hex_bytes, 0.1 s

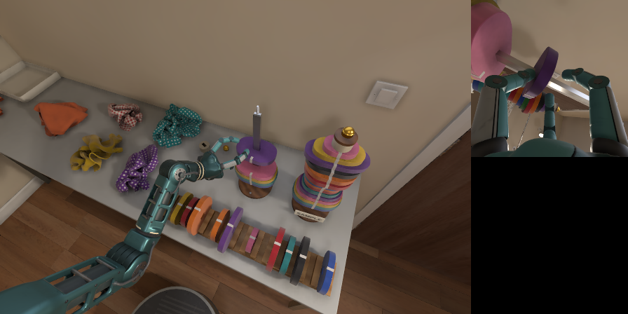R -19 629 470, 83 1 55, 0 -100 1, 51, tips 0 -36 153, 28 16 152, -28 16 152. Base. Camera 1692, -5 82 57, 100 6 0

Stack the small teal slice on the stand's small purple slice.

7F975E7D5800800800A91800800800800800800800800800800800800
